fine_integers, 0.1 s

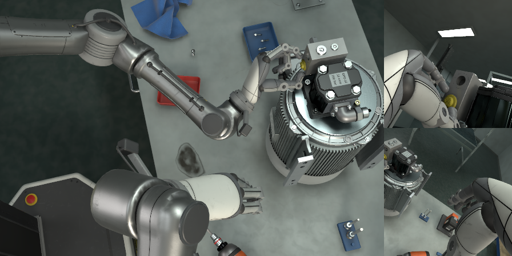R 556 -182 675, 0 0 -100, 100 0 0, 104, tips 9 -10 133, 25 112 135, 7 113 135, -11 113 131. L 839 123 434, 100 -3 0, -2 -78 -63, 15, tips 16 -28 123, 18 -73 124, 7 -47 80, -11 -43 71. Camera 519 -333 1492, 4 33 -94, 97 -22 -4
55617,-18164,67466,-22201,-22200,13,10370,876,-994,13308,2491,11222,13493,654,11267,13535,-1140,11306,13135,83855,12348,43412,-18319,6776,-18437,1543,1597,-2829,12265,1779,-7304,12357,691,-4679,7959,-1093,-4345,7087

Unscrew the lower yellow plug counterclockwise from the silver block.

55617,-18193,67472,-22203,-22214,18,10370,877,-993,13308,2491,11222,13493,654,11266,13535,-1140,11305,13136,83905,12321,43378,-15396,9906,-15595,1544,1629,-2777,12257,1777,-7302,12352,691,-4672,7951,-1091,-4308,7080
